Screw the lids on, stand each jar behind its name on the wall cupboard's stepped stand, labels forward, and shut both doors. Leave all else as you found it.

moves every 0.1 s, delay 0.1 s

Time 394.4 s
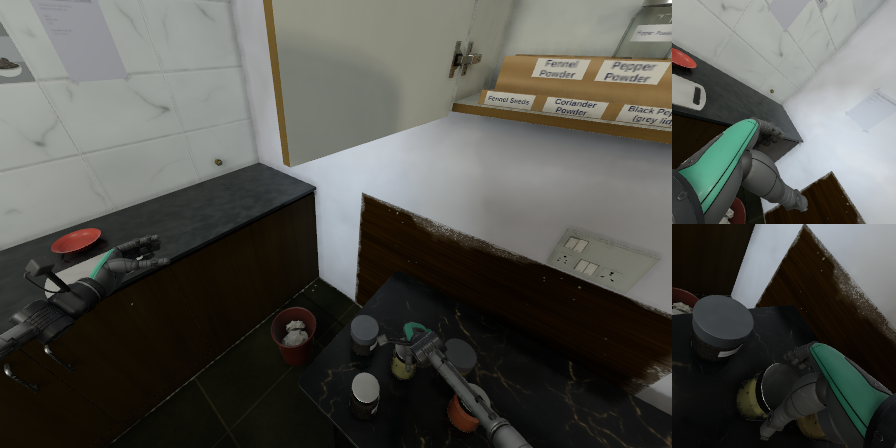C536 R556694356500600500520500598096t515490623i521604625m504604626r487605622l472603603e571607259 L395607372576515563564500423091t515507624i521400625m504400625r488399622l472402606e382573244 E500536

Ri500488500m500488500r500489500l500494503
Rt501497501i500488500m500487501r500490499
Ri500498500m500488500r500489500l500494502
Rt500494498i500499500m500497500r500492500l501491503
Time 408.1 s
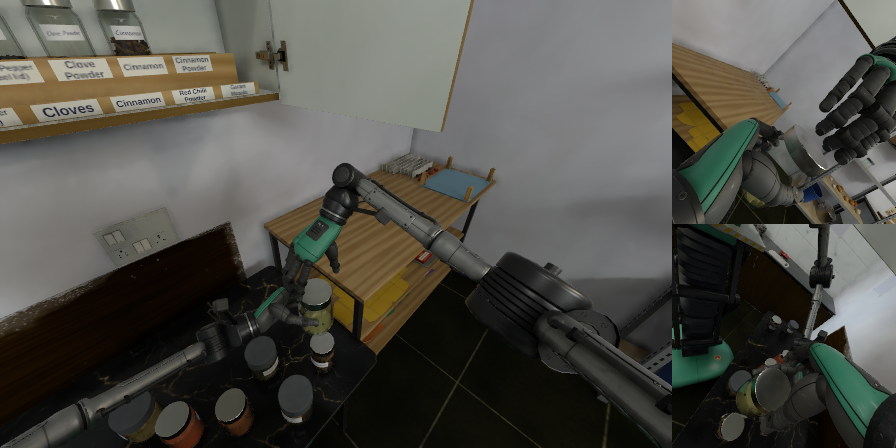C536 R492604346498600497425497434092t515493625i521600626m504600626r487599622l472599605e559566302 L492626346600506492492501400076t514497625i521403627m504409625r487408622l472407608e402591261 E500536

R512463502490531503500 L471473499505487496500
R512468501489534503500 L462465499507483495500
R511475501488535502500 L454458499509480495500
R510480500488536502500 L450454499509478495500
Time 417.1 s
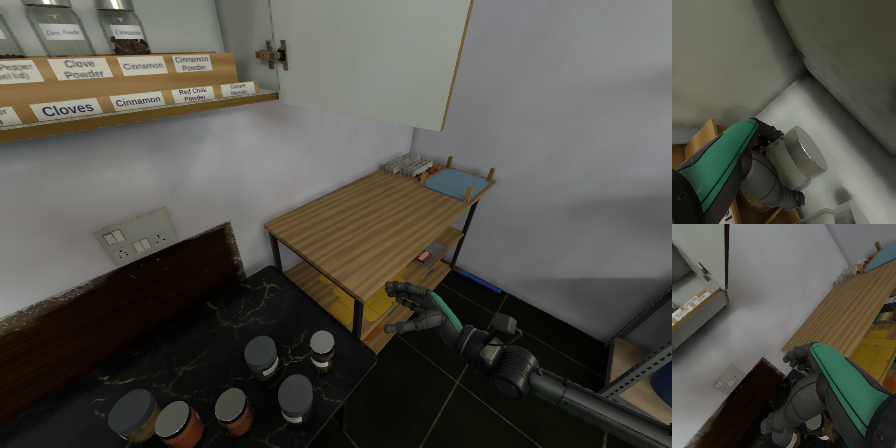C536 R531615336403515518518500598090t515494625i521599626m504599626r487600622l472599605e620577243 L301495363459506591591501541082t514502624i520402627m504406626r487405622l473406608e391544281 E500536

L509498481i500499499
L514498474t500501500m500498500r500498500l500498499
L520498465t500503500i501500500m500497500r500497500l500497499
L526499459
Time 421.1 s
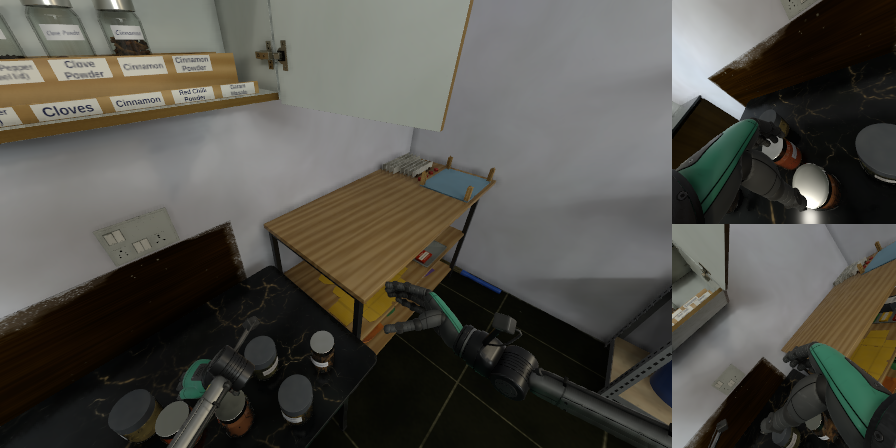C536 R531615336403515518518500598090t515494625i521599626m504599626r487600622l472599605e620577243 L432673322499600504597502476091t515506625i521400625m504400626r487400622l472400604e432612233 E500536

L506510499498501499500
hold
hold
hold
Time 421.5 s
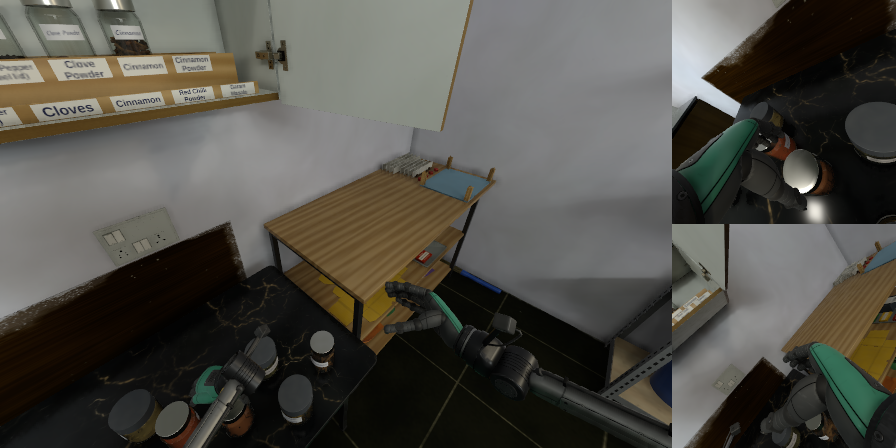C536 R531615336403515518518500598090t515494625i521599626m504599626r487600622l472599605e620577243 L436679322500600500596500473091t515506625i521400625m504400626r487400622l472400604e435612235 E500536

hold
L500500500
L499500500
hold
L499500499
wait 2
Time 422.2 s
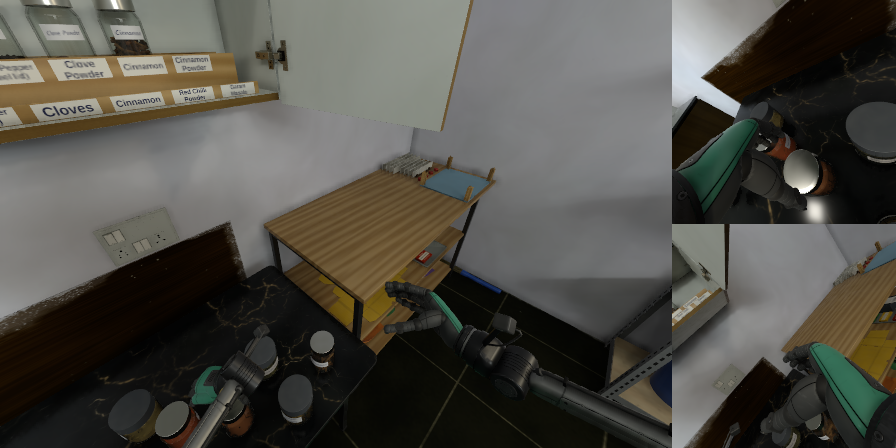C536 R531615336403515518518500598090t515494625i521599626m504599626r487600622l472599605e620577243 L435679321500600500596500474091t515506625i521400625m504400626r487400622l472400604e435612234 E500536

L500505500t500503499i500497500m500496499r500496500l500498499
L500511500500500501500t500504499i500496500r500495500l500497498e498499503
L501519499l500498499e495499507
L501525499m500498500e493498510
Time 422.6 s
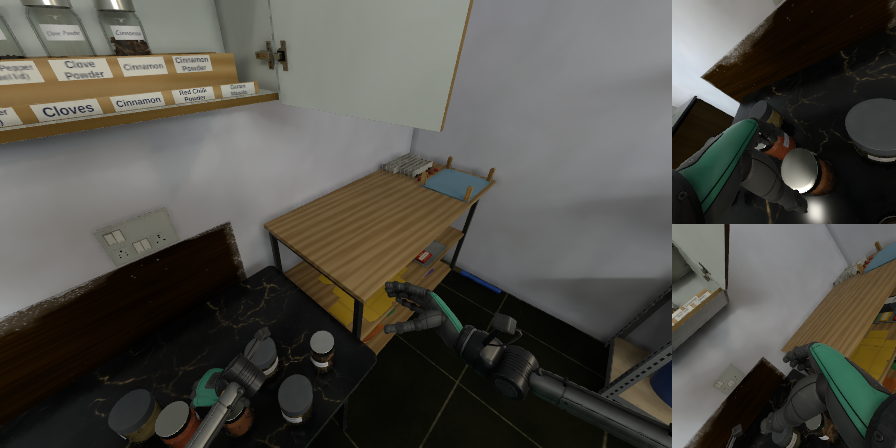C536 R531615336403515518518500598090t515494625i521599626m504599626r487600622l472599605e620577243 L435682321500600500596500473096t515510624i521396625m504397625r487396622l472398603e434612235 E500536

L500526499e497499510
L500522500
L500515500
L500509500
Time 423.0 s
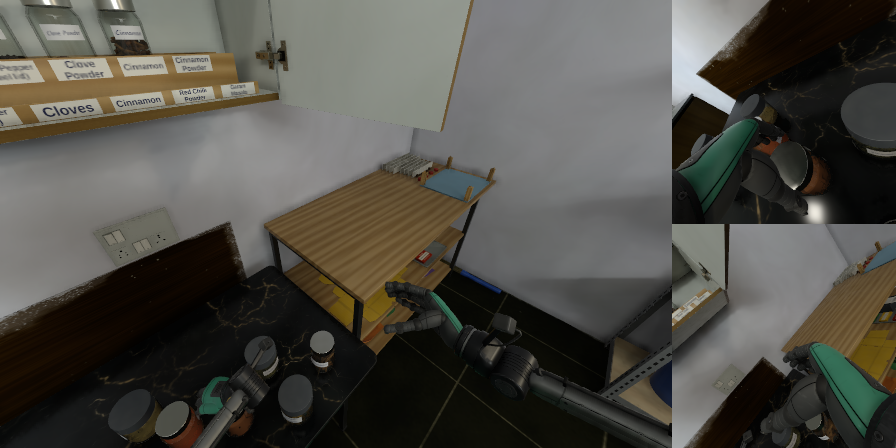C536 R531615336403515518518500598090t515494625i521599626m504599626r487600622l472599605e620577243 L435692321500600500596500474096t515510624i521397625m504395625r487395622l472397603e433612239 E500536

L500504500
hold
hold
Lt500495501i500502500m500503500r500501499l500502501
Lt500490501i500507500m500509500r500507499l500506503
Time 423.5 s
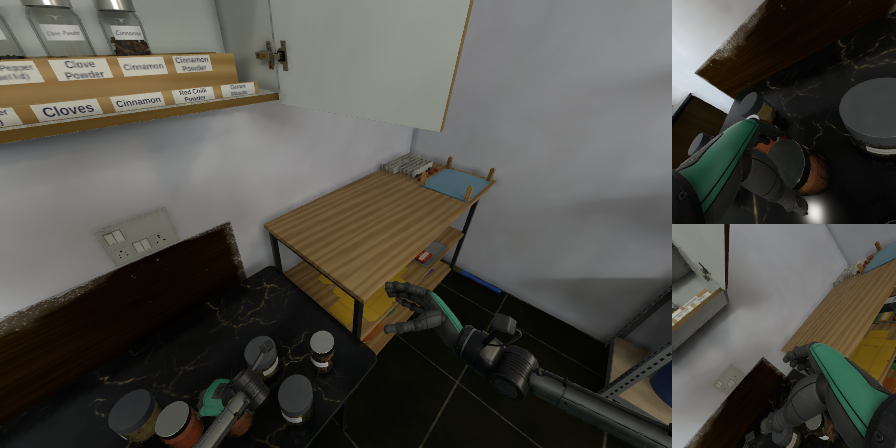C536 R531615336403515518518500598090t515494625i521599626m504599626r487600622l472599605e620577243 L435694321500600500596500473096t515510624i521397625m504395625r487395622l472397603e434612240 E500536

Lt500487500i500510500m500513500r500511500l501508504
Lt500489500i500508499m500513500r500512500l500504502
Lt500490499i500509499m500512500r500513500l500504502
Lt500501500i500511500m500512500r500512500l500507503
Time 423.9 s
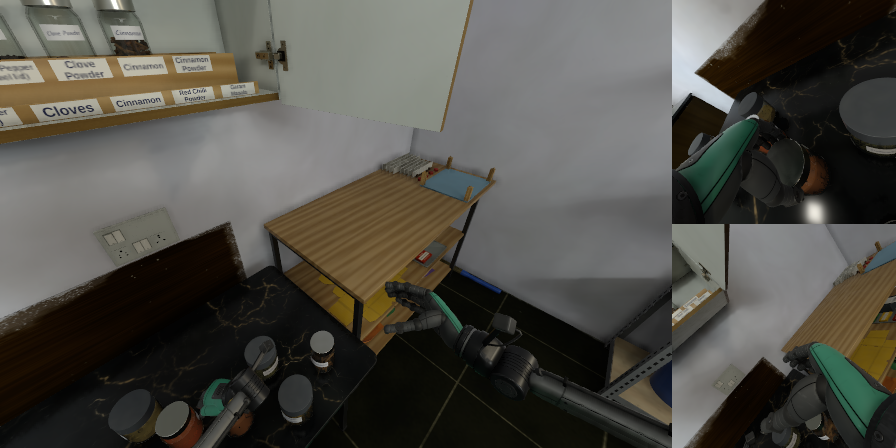C536 R531615336403515518518500598090t515494625i521599626m504599626r487600622l472599605e620577243 L435694321500600500596500473071t515496624i521409625m504410625r487408622l472405607e434612240 E500536

Lt500491500i500503500m500502500r500505500l500508502
Lt501470498i500508501m501504500
Lt503452491i500515500m501507499
Lt504451488i500523498m501513498
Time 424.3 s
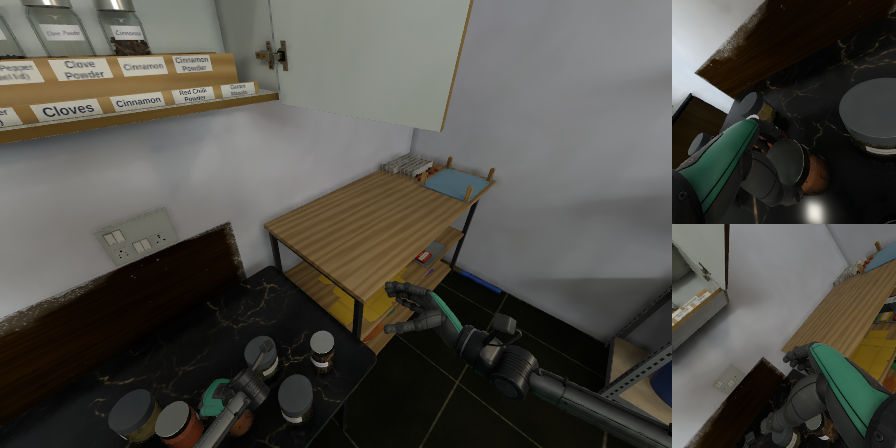C536 R531615336403515518518500598090t515494625i521599626m504599626r487600622l472599605e620577243 L435694321500600500596500473067t515493625i521411626m504411626r487416621l472413609e434612240 E500536

Lt504455488i499527497m500517497l500501500
Lm500518497r500502500
Lr500501500
Lt503456488
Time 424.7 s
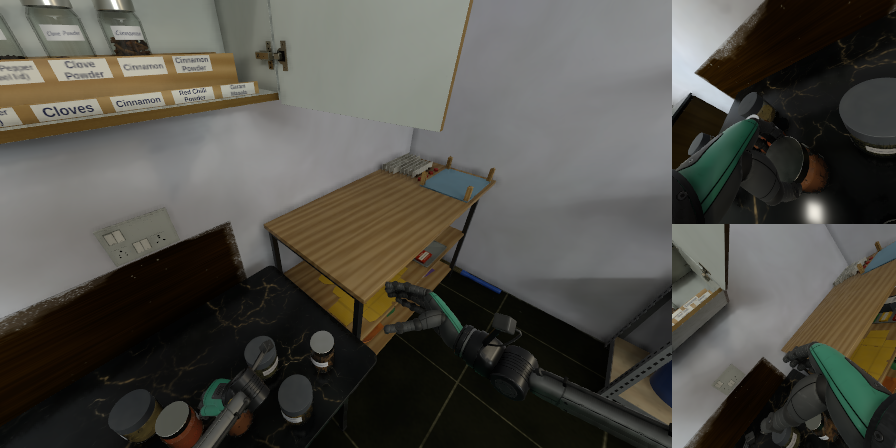C536 R531615336403515518518500598090t515494625i521599626m504599626r487600622l472599605e620577243 L435694321500600500596500473065t515491625i521410626m503410625r487416622l472414609e434612240 E500536

Lr501506500
R500499500t500496499i500504499m500504499r500504500l500503498 L500499500
R503495503500500501500t500492497i500509497m500509498r500509499l500507496 L500494500
R506491507501500503500i500508498m500508499 L500486500r500501500
R509487511501500504500l500504498 L500475500
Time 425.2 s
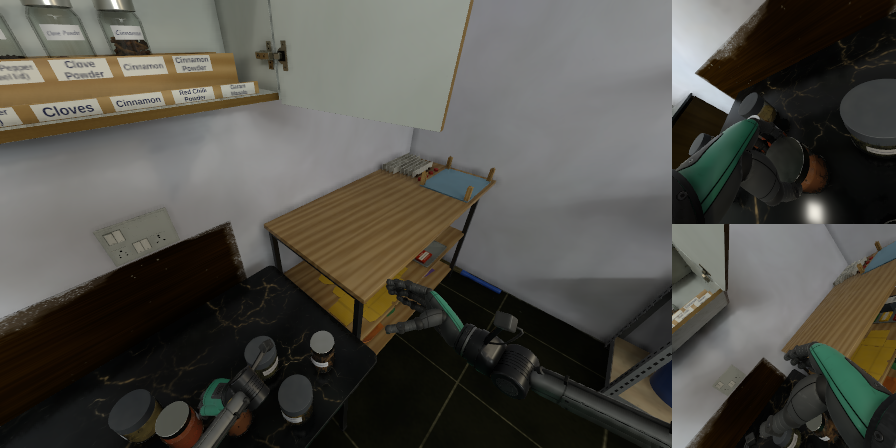C536 R532614337403514518518500598096t516489623i521605624m504606624r487606622l472603603e620576243 L435693321500600500596500474065t515491625i521410626m503410625r487417622l472414609e434612239 E500536

R510485512501500505500r500501499l500502499 L501465500
R509485512501500504500 L502454501500501500500r501503500
R507489509500500503500 L503448501500503500500e488497492
R504493505 L507446504500508500500e485497495
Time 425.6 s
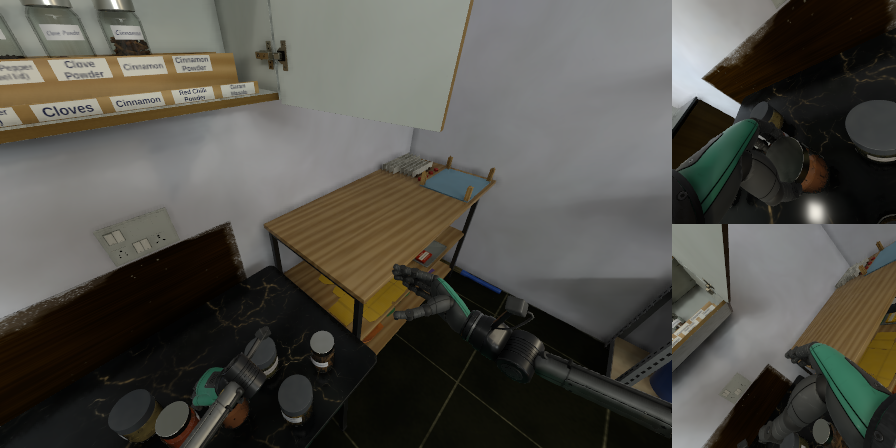C536 R535608342402508518518500598096t515486622i521608623m504608625r487609620l472606601e621573246 L436677321500600500596500473065t515491625i521410626m503410625r487417622l472414609e431611235 E500536

L512447506500514500500e485496499
R500499500 L519450510500521500500e484496502
L524453512500527500500
L527459514499532500500
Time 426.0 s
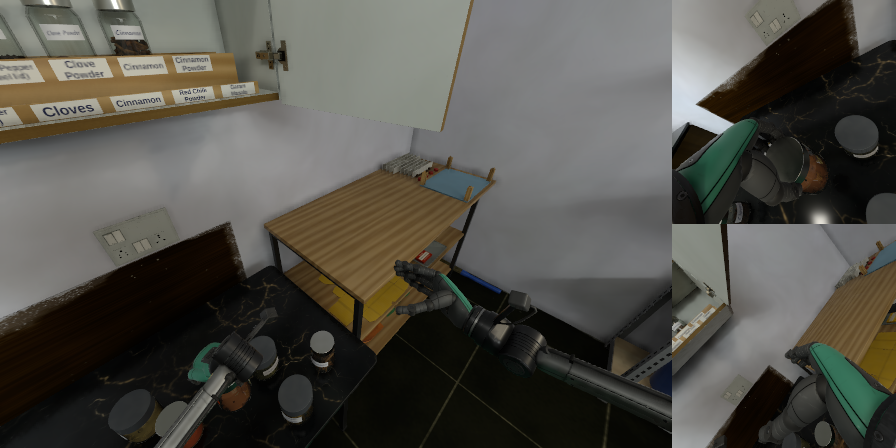C536 R536607343402507518518500598096t515486622i521608623m504608625r487609620l472606601e622572247 L442656324500600501587501451065t515491625i521410626m503410625r487417622l472414609e425610234 E500536

L529464515499534500500
L530469515500534500500
L531471515500535500500e483491516
L531473514500535499500e483490518
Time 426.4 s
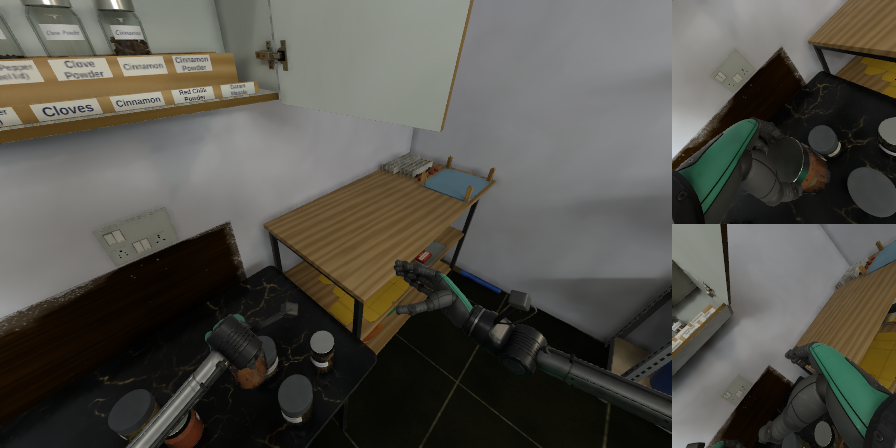C536 R536607343402507518518500598096t515486622i521608623m504608625r487609620l472606601e622572247 L454642330499600500555501416065t515491625i521410626m503410625r487417622l472414609e419607239 E500536

L531474514500535499500e485490519
L531476512500535499500e488491520
L531475512500535499500e490490523
L531476511500534499500
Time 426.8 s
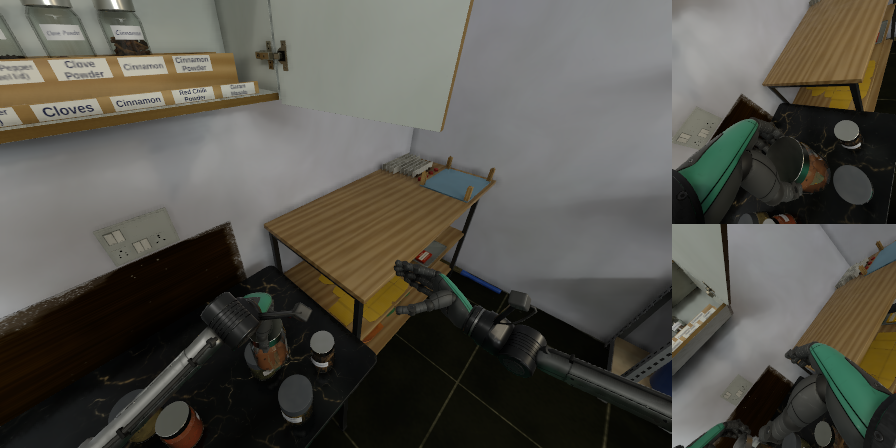C536 R536607343402507518518500598096t515486622i521608623m504608625r487609620l472606601e622572247 L467632335499600500507500400065t515491625i521410626m503410625r487417622l472414609e413603247 E500536

L530476511500534499500
L530477510500535499500
L530477510500535499500
L530478510500534499500
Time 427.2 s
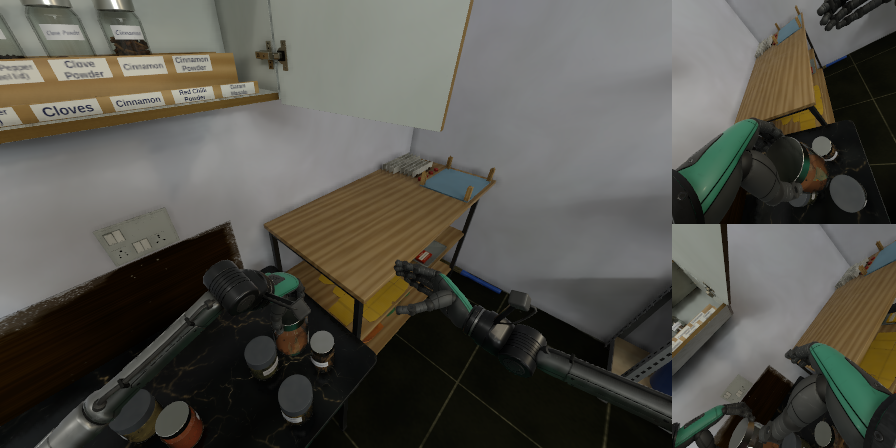C536 R536607343402507518518500598096t515486622i521608623m504608625r487609620l472606601e622572247 L479622339499600500458500409065t515491625i521410626m503410625r488417622l472414609e411599258 E500536

L530478509500534499500t502455488m502517497
L529479508500535499500
L528479507499535499500
L527479506499534499500
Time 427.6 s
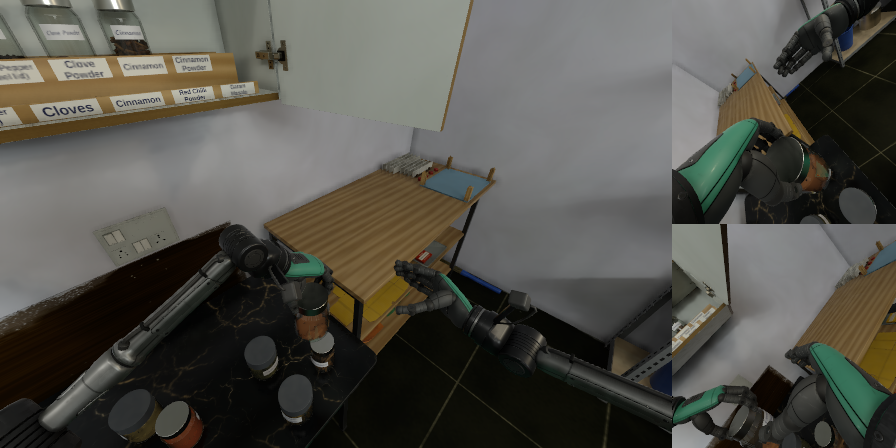C536 R536607343402507518518500598096t515486622i521608623m504608625r487609620l472606601e622572247 L491614342499600501420500440065t515491625i521410626m504410625r488417622l472414609e414594271 E500536

L527479506500534499500
L526480506500535499500
L526480505500535499500
L525480504500535499500
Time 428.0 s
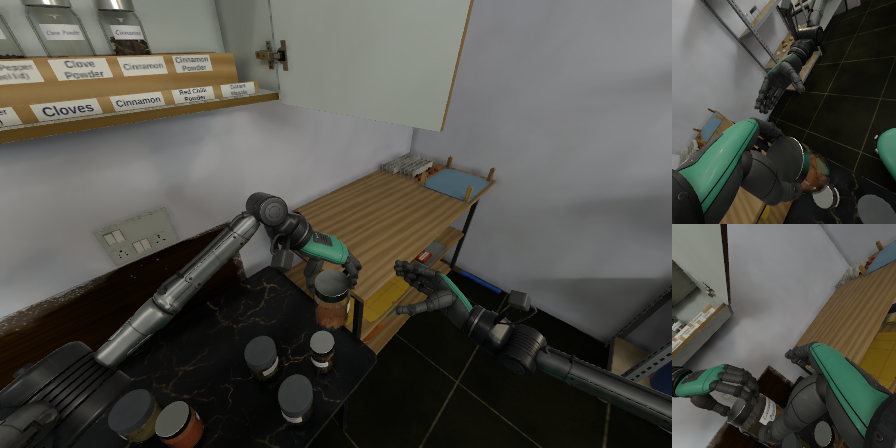C536 R536607343402507518518500598096t515486622i521608623m504608625r487609620l472606601e622572247 L501607344499600500402500480065t515491625i521410626m504410625r488417622l472414609e423587284 E500536

L525481503500534499500
L522482502500531500500e529470526
L519485502500526500500e521468522
L512488502500519500500e514472516
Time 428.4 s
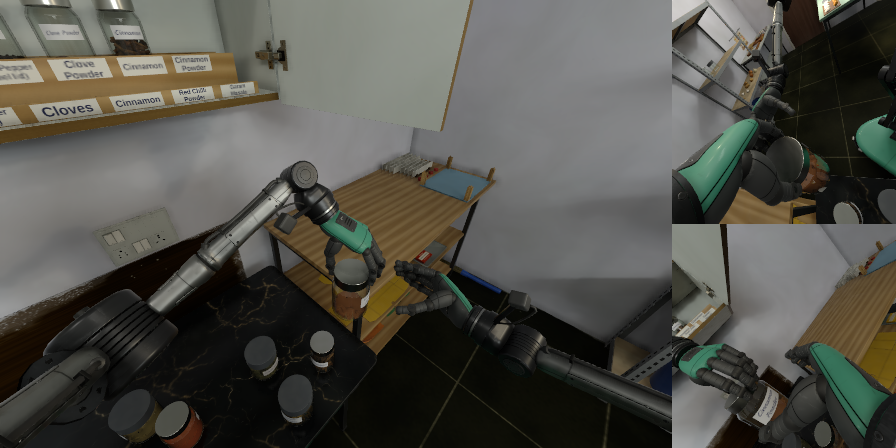C536 R536607343402507518518500598096t515486622i521608623m504608625r487609620l472606601e622572247 L512599345500600500405500532065t515491625i521410626m504410625r488417622l472414609e436577296 E500536

L507492501500512499500e510483509
L503495500500506499500e505492504
L501498499
hold
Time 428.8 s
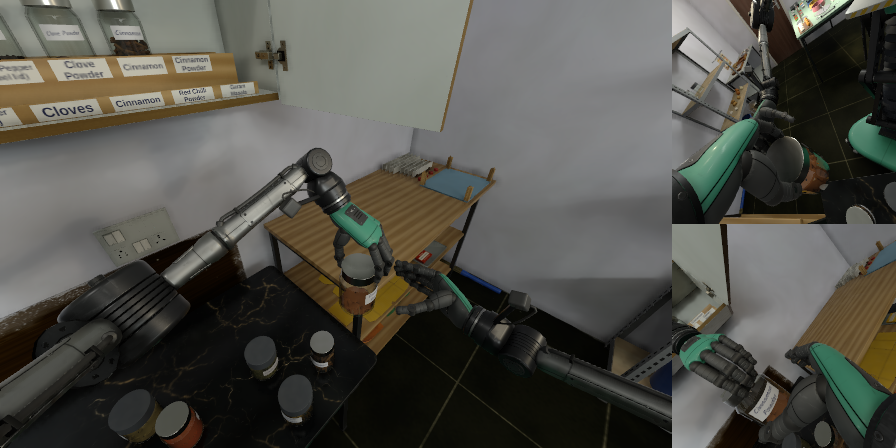C536 R536607343402507518518500598096t515486622i521608623m504608625r487609620l472606601e622572247 L515597346500600500412501547065t515491625i521410626m504410625r488417622l472414609e441568301 E500536

hold
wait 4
R499500499
hold
hold
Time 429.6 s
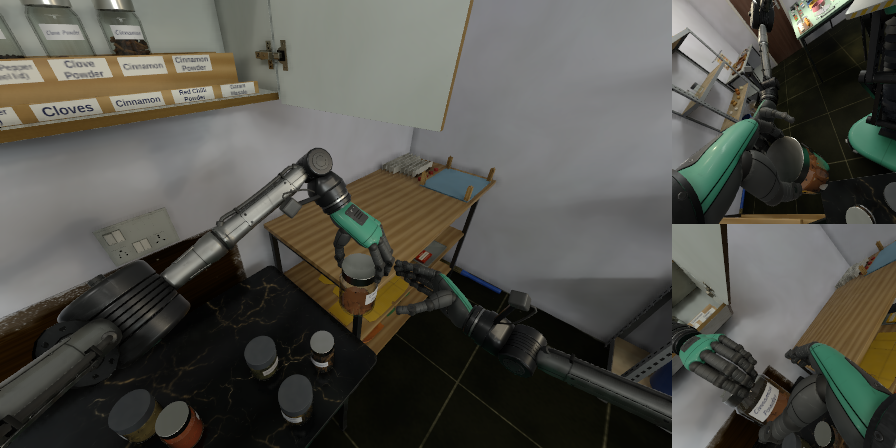C536 R536607343402507518518500598096t515486622i521608623m504608625r487609620l472606601e622572247 L515597346500600500412501547065t515491625i521410626m504410625r488417622l472414609e441568301 E500536

hold
R495500501 L500499500500499500500
R489500502 L500499500500498500500
R480501504 L500499500500497500500
R474502505501499501500 L499499500500496500500
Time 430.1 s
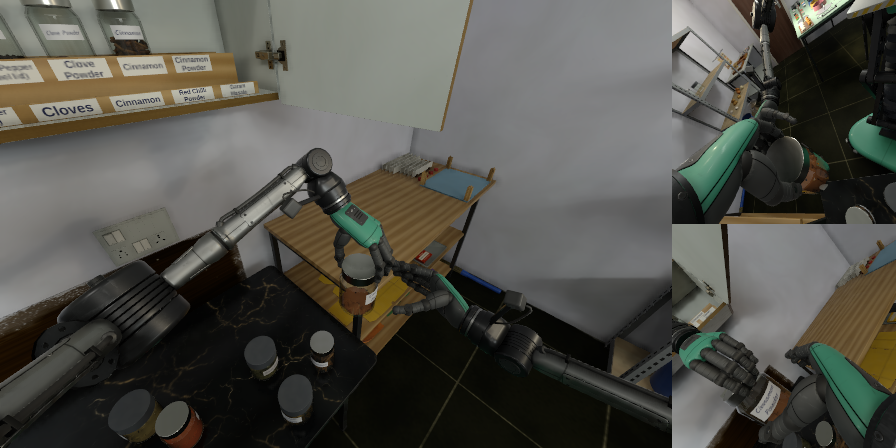C536 R534607343402507518518500598096t515486622i521608623m504608625r487609620l472606601e621574247 L515597346500600500411500546065t515491625i521410626m504410625r488417622l472414609e440569301 E500536

R471501505 L499498500500496500500
R472500505500500500500 L500498500500496500500
R474500504 L500498499500497500500t504455488
R478500504 L500499499500498500500
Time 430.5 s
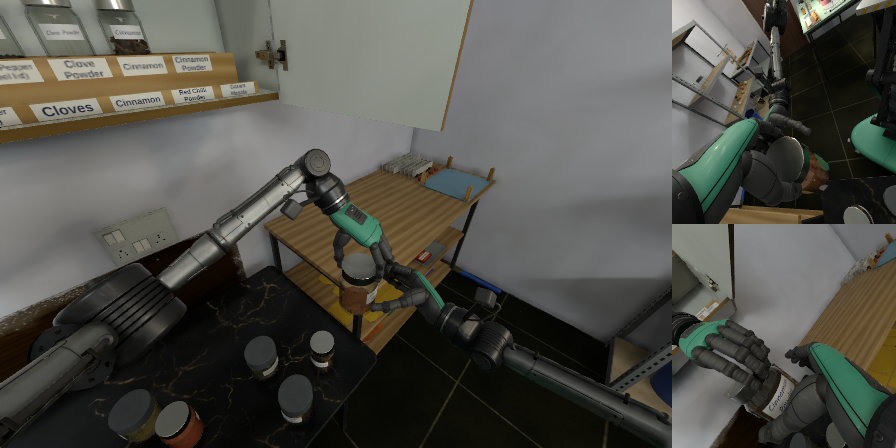C536 R522607345402506517517500599096t515486622i521608623m504608625r487609620l472606601e615582250 L515597346500600500409500541065t515491625i521410626m504410625r488417622l472414609e439569300 E500536

R483500503
R489500502
R495500500
hold
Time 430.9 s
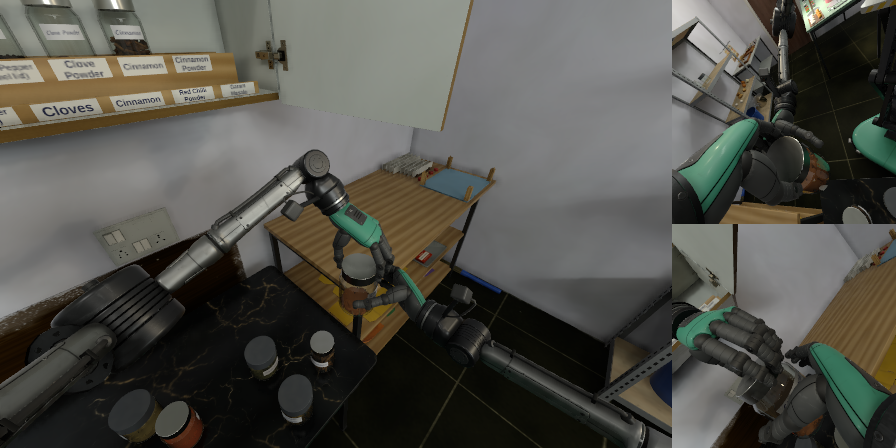C536 R515607347402506517517500599096t515486622i521608623m504608625r487609620l472606601e610588251 L515597346500600500408500539065t516491625i521410626m504410625r488417622l472414609e439570300 E500536

R500499499
hold
Rt500501501i500495502m500497501r500498501l500497502
Rt500506503i500490502m500491501r500493501l500493504
Rt500510503i500488502m500488501r500489501l500490505
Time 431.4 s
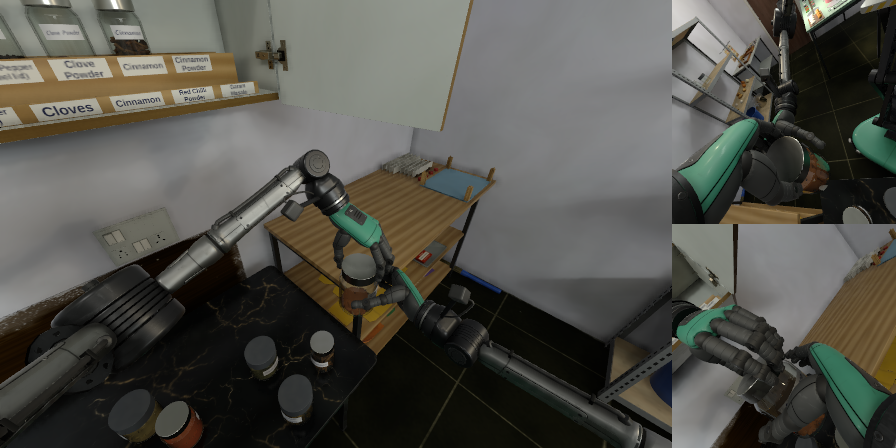C536 R515607347402507517517500598096t515486622i521607624m504608625r487608621l472605602e609589251 L515597346500600500408500539065t516491625i521410626m504410625r488417622l472414609e439570300 E500536

Rt500510502i500489500m500488500r500488500l500492504
Rt500509501i500489500m500489500r500487500l500493503
Rt500499500i500490500m500488500r500487500l500498501
Rt500503501i500501500m500501500r500496500l500496502
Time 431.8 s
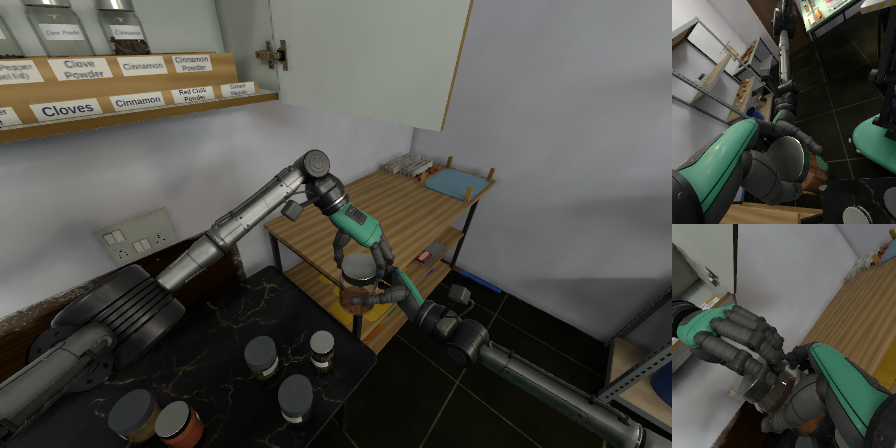C536 R515607347402507517517500598080t515497625i521590626m504592625r487593621l472595607e609589251 L515597346500600500408500539065t516491625i521410626m504410625r488417622l472414609e439570300 E500536

Rt500523502i500494501m500501500
Rt501543498i500486500m500495499
Rt503548495i499478499m500490499r501492500
Rt503544495i499476498m501489499 L500499499500500500500
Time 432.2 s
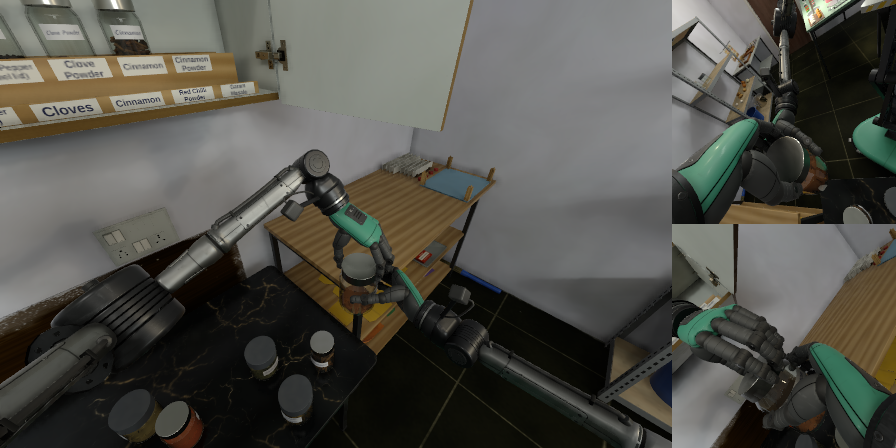C536 R514607347402507517517500598075t514501626i521590626m504591626r487591621l472591609e609589251 L515597346500600500408500539065t516491625i521410626m504410625r488417622l472414609e439570300 E500536

Rt503544494i499474498m501487499l500499500
hold
R500499501r500491500
hold
hold
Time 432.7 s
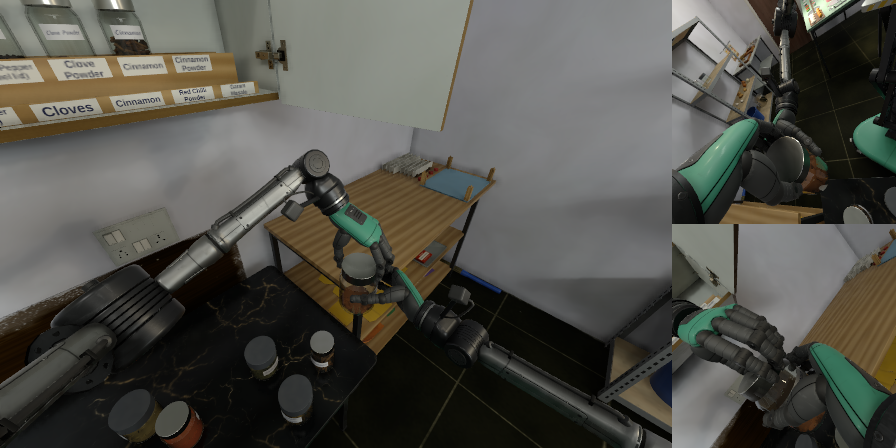C536 R514608347402507517517500598074t515501626i521589626m504590626r487590621l472590609e609589251 L515597346500600500408500539065t516491625i521410626m504410625r488417622l472414609e439570300 E500536

B500500503
B500499509
B500498517
B500498524
B500497531
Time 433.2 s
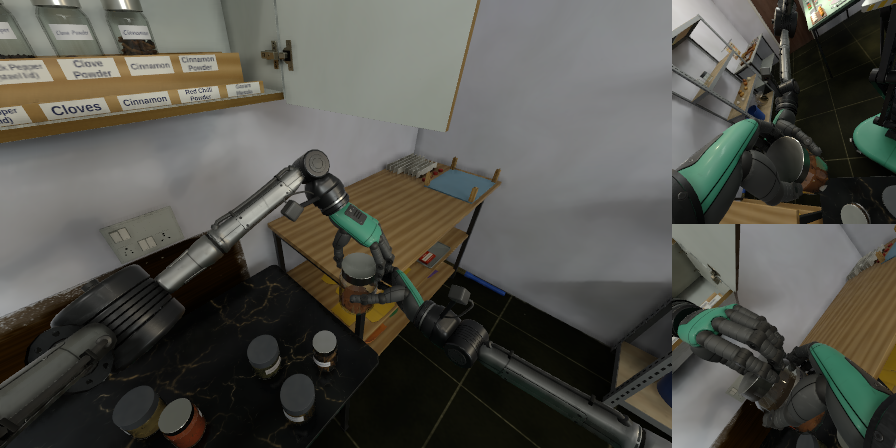C536 R514607347402507517517500598074t515501626i521589626m504590626r487590621l472590609e609589251 L515597346500600500408500539065t516491625i521410626m504410625r488417622l472414609e439570300 E500536

B500497538
B500496544
B500496550
B500495556
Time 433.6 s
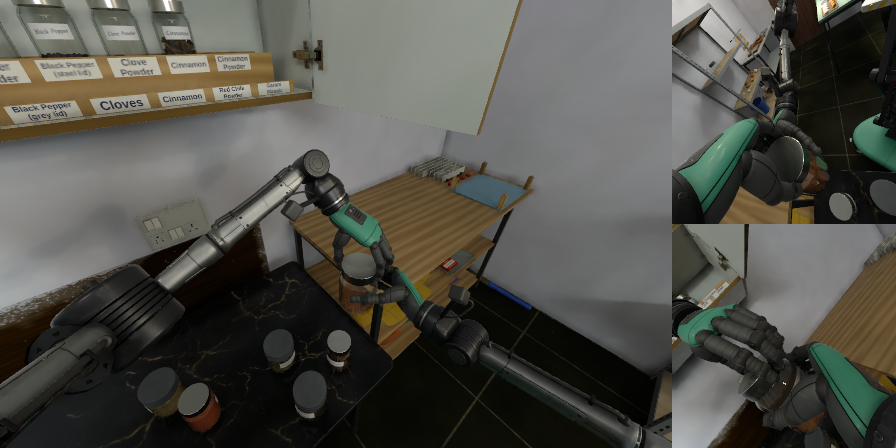C536 R514608347402507517517500598074t515501626i521589626m504590626r487590621l472590609e609589251 L515597346500600500408500539065t516491625i521410626m504410625r488417622l472414609e439570300 E500536

B501494562
B501494567
B501494571
B500493575
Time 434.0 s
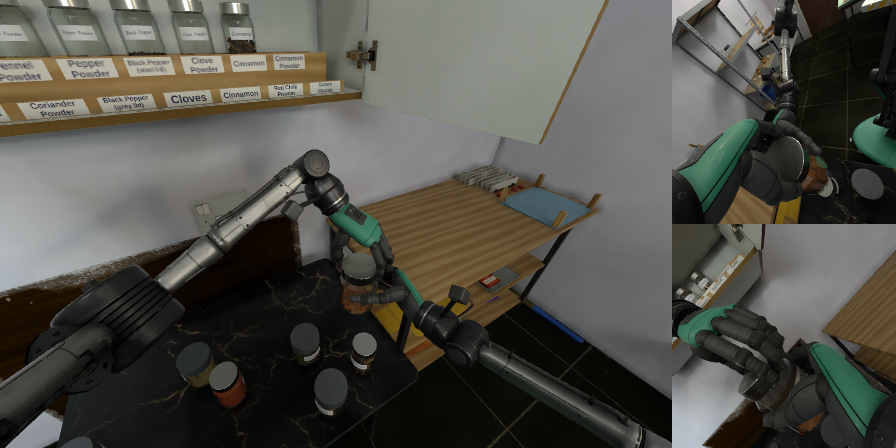C536 R514607347402507517517500598074t515501626i521589626m504590626r487590621l472590609e609589251 L515597346500600500408500539065t516491625i521410626m504410625r488417622l472414609e439570300 E500535

B500493579
B500493582
B501493584
B501492586
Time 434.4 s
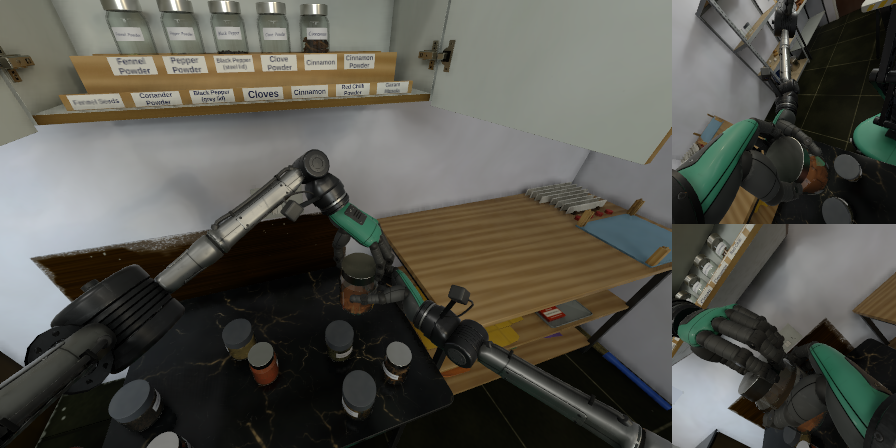C536 R514607347402507517517500598074t515501626i521589626m504590626r487590621l472590609e609589251 L515597346500600500408500539065t516491625i521410626m504410625r488417622l472414609e439570300 E500536

B501492588
B500492589
B500492589
B501492589
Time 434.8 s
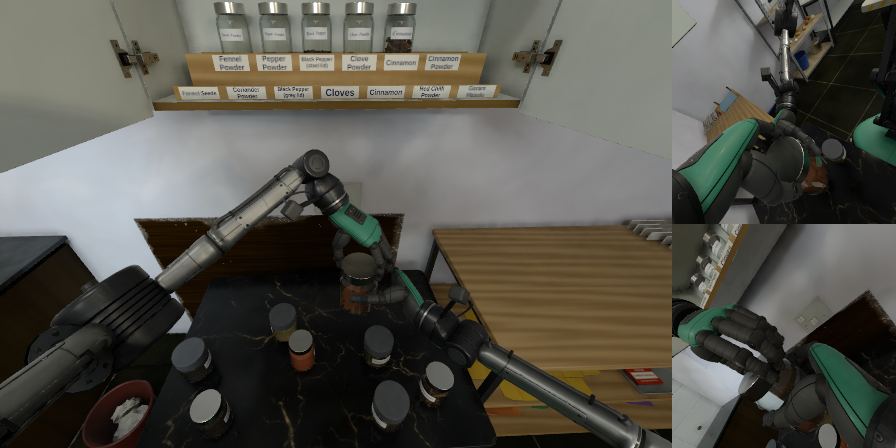C536 R514608347402507517517500598074t515501626i521589626m504590626r487590621l472590609e609589250 L515597346500600500408500539065t516491625i521410626m504410625r488417622l472414609e439570300 E500536

B501492588
B501492586
B500492583
B501493581
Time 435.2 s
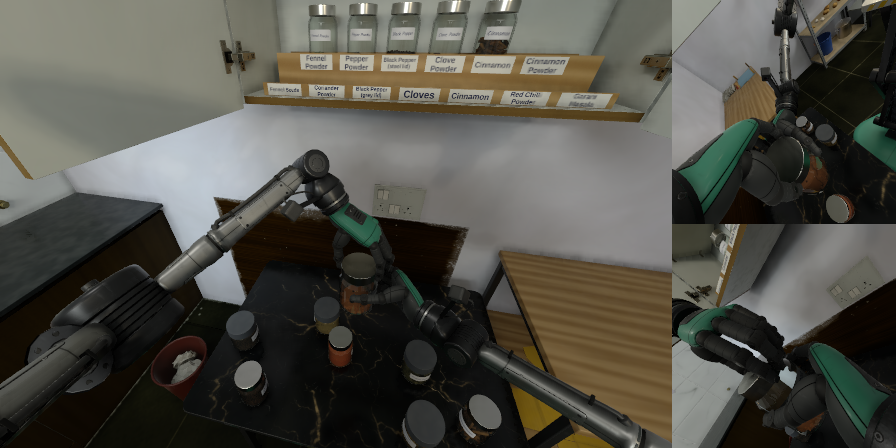C536 R514607347402507517517500598074t515501626i521589626m504590626r487590621l472590609e609589251 L515597346500600500408500539065t516491625i521410626m504410625r488417622l472414609e439570300 E500536

B501493578
B501493574
B500494570
B500495565
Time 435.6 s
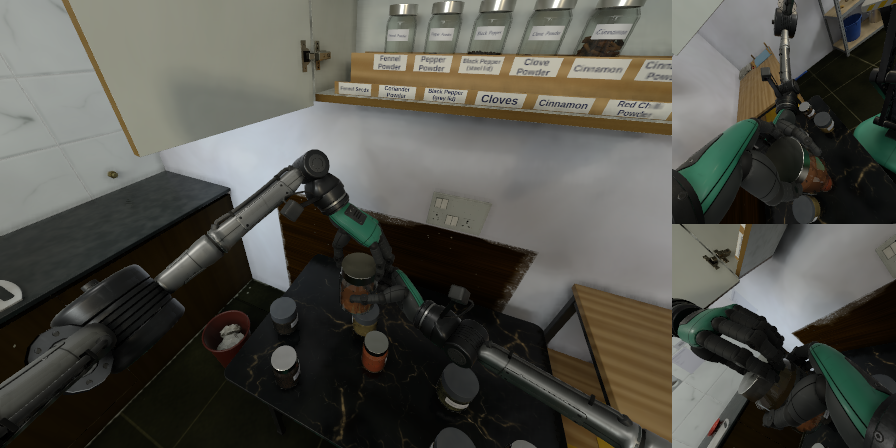C536 R514607347402507517517500598074t515501626i521589626m504590626r487590621l472590609e609589251 L515597346500600500408500539065t516491625i521410626m504410625r488417622l472414609e439570300 E500536

B500495560
Lt502455488m500517498 B500495555
B500495549
B500496542
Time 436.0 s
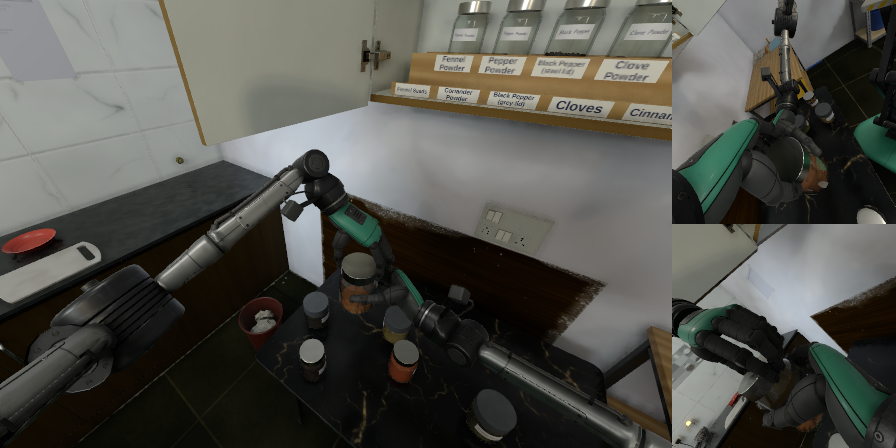C536 R514607347402507517517500598074t515501626i521589626m504590626r487590621l472590609e609589251 L515597346500600500408500539065t515491625i521410626m504410625r488417622l472414609e439570300 E500536

B500497535
B500498529
B500498522
B500498515
